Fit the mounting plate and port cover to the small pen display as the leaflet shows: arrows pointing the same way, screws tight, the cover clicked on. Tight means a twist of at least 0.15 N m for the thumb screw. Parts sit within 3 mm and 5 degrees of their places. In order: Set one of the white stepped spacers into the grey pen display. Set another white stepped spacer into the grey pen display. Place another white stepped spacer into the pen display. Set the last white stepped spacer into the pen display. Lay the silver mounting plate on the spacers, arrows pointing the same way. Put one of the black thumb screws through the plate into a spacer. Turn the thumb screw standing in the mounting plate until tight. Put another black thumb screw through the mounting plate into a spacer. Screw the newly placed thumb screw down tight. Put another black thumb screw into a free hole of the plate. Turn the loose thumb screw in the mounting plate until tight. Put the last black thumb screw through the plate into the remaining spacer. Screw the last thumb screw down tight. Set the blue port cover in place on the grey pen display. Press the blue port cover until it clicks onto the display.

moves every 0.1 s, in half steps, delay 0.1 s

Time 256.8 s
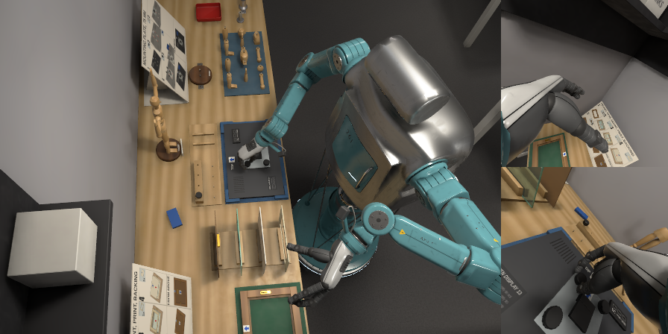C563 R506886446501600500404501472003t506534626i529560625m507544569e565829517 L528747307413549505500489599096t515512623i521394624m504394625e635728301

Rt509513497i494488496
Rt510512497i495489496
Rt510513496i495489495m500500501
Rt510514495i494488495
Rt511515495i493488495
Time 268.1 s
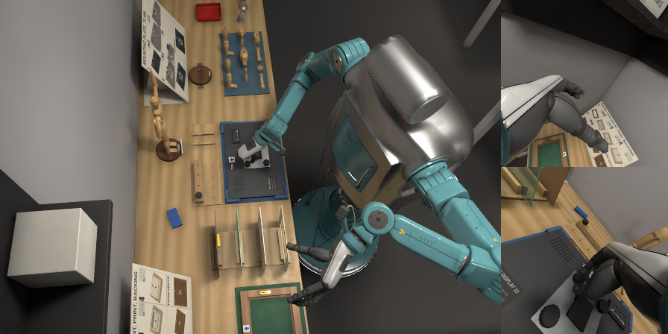C563 R506886447501600500404501471014t514527624i518568626m507545565e566829517 L528747307413549505500489599096t515512623i521394624m504394625e635728301

Rt486506500i513494500m500499502
Rt489507500i510492500
Rt495510499i502491499m500500502
Rt503513498i495487497
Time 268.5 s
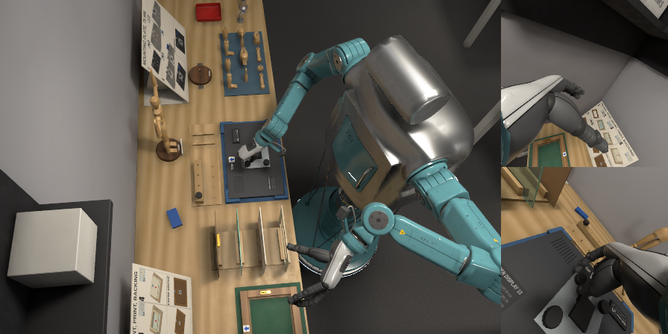C563 R506886446501600500404501472004t506532625i531560626m507544567e566829517 L528747307413549505500489599096t515512623i521394624m504394625e635728301

Rt507517496i492484495
Rt510512498i493488496m500500501
Rt510512497
Ri493488495
Rt511513495
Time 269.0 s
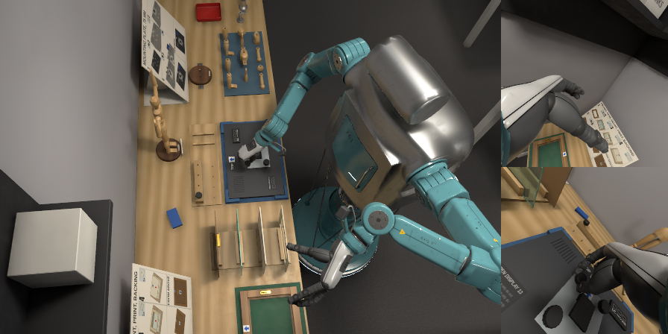C563 R507886446501600500404501471003t507534625i527559626m507544569e566829517 L528747307413549505500489599096t515512623i521394624m504394625e635728301

Ri493487494
Rt512515494
Rt510516494i494486494
Rt508516494
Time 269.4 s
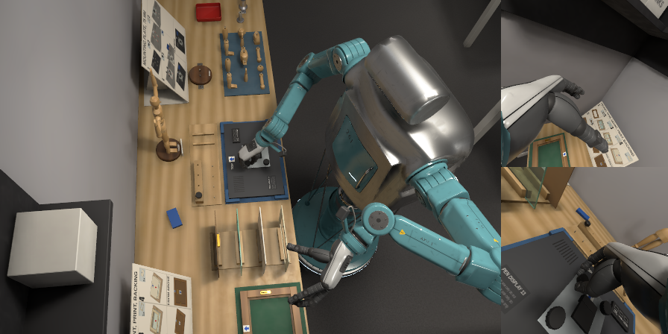C563 R507886445501600499404501470002t517535624i520560626m507544569e566829517 L528747307413549505500489599096t515512623i521394624m504394625e635728301

Ri498486495
Rt498508497i500488496m500500501
Rt496496500i499498499
Rt495486502i497508501
Rt496485502i497509500
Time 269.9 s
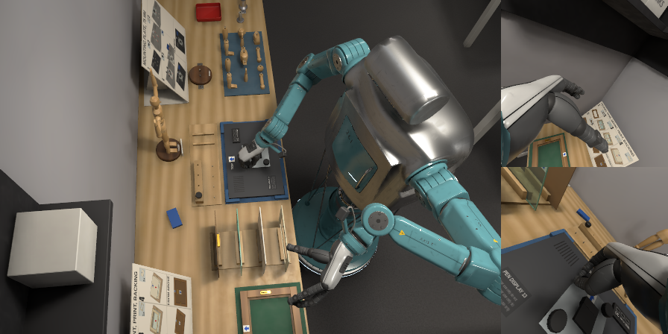C563 R507886444501600499405501470000t521540622i517560625m507544569e566829516 L528747307413549505500489599096t515512623i521394624m504394625e635728301

Rt496489502
Rt497496501i500502500
Rt498498500
hold
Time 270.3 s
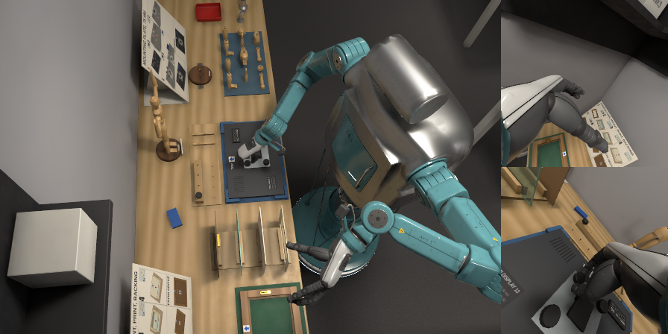C563 R506886447501600500404501471015t517526624i515568626m507544570e566829517 L527747307413549505500489599096t515512623i521394624m504394625e635728301

Rt500501500m500500501
Rt499500500m499500502
hold
Rt499501500i500495499m499499504
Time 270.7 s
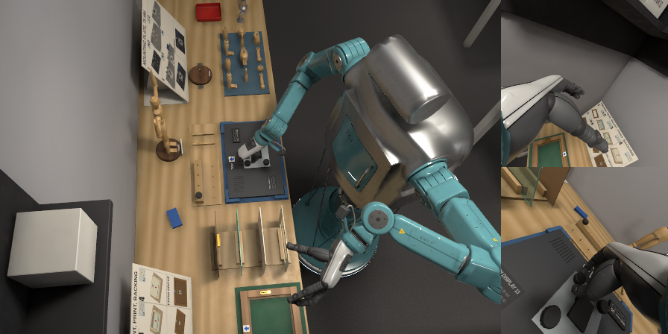C563 R506886447501600500404501471015t515526624i515569626m506544571e566829517 L528747307413549505500489599096t515512623i521394624m504394625e635728301

Rt499503500i500493499
Rm500500502
Rt500503501i500499500
Rt500503501
Rt501509498i502488497m500500499
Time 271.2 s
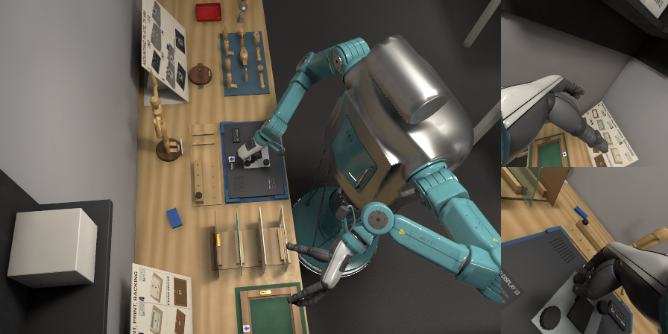C563 R506886447501600500404501471010t515530625i515566626m506544574e566829517 L528747307413549505500489599096t515512623i521394624m504394625e635728301

Rt502520492i504476491m500500497
Rt504529487i506467485
R501500498500504500500t503528488m500500497
R501500498500532500500t503529488m500500497e515520474
R501498498500562500500i506469486m500500497
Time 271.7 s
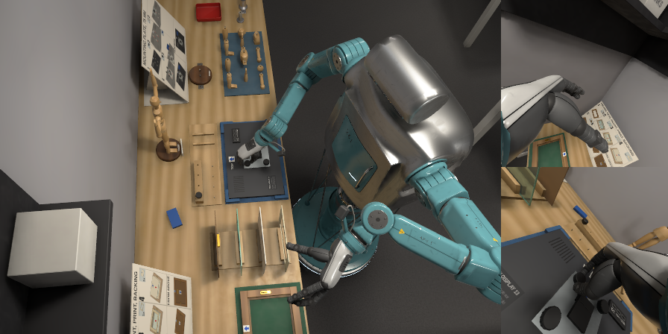C563 R506886447501600500402501479008t514531624i515563625m506544570e567830515 L528747307413549505500489599096t515512623i521394624m504394625e635728301

R503498500500578500500t505529488m500500497
R502500501500578500500
R503500503500558500500t511529488m500500497
R502498504503538500500
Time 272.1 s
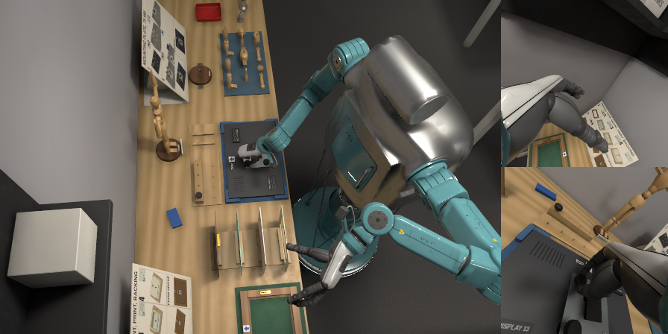C563 R506886446500600499404501528006t506531623i517562625m506544567e573838500 L527747307413549505500489599096t515512623i521394624m504394625e635728301

R503498505503526500500t516529488i504471487m500500497
R503498505501524498500
R502498504501524498500t519530488m500501498
R502498504501524498500e497504479
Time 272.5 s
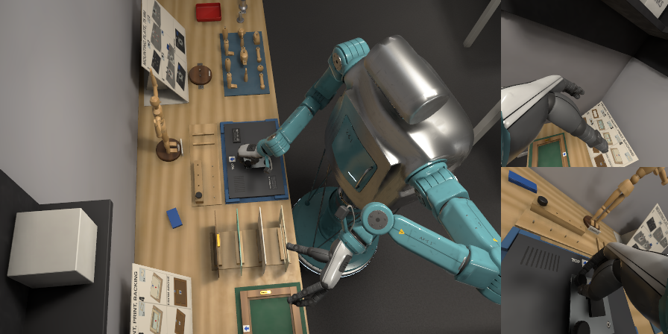C563 R506886446501600499410501543006t505531623i518561625m506544564e574840494 L527747307413549505500489599096t515512623i521394624m504394625e635728301

R502498504501522498500
R500500500500498500500t520530487
hold
Rt520531487i504473488
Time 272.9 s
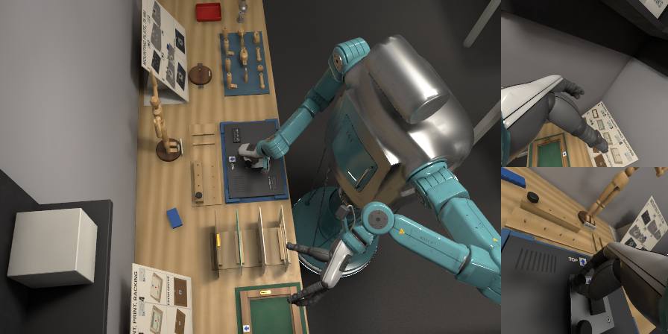C563 R506886447500600499411501545007t508531623i517561625m506545563e574840494 L528747308413549505500489599096t515512623i521394624m504394625e635728301

hold
hold
Ri505474488
hold
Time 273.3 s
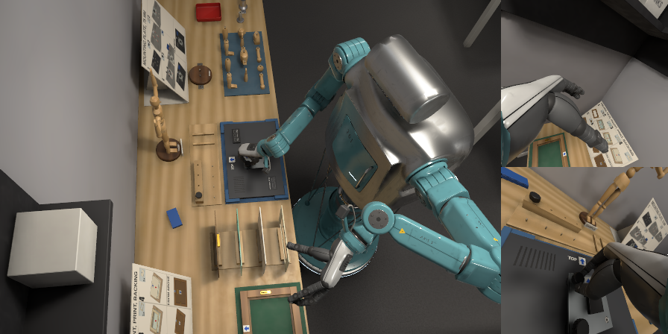C563 R506886448501600500411501545007t512531624i516561625m506545563e574840494 L528747308413549505500489599096t515512623i521394624m504394625e635728301

R497498492
R497498492500502500500
R497498492500514500500
R498498490499528502500
R498498490499536502500t516531486
